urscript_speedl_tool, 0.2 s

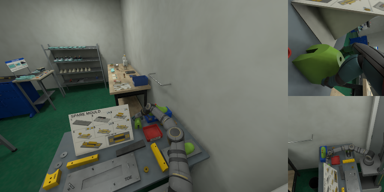R -56 653 665, -4 93 37, -99 0 -12, 60, tips 13 3 105, 18 76 106, 4 76 105. Base. Camera 722, 0 51 86, 100 0 0

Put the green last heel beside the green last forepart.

speedl(in_tool([0.000, 0.000, 0.000, 0.00, 0.00, 0.00]), a=5)
rq_move(91)
set_thumb([0.000, 0.015, 0.000])
set_index([0.000, -0.021, 0.000])
set_middle([0.000, -0.019, 0.000])
set_base([0.000, 0.000, 0.00])
